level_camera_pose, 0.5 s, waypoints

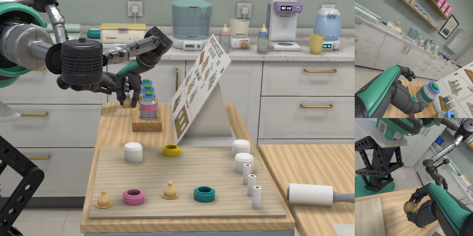R -132 510 1671, 0 100 0, -73 0 68, 23, tips 15 27 124, 24 65 125, 6 64 125, -10 42 56, -22 42 51. L -167 552 1987, 93 36 9, 10 1 -100, 66, tips 15 -6 124, 24 -87 126, 6 -87 125, -10 -40 66, -22 -39 60. Base. Camera 642, 1 32 95, 100 -2 0
R467627668500600500427500568023t500500500i500500500m500500500r500500500l500500500 L458638747593536509510501400066t500500500i500500500m500500500r500500500l500500500 B500500500

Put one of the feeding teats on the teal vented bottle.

R473621716500600501435500576009t501511497i499494499m500496499r500499501
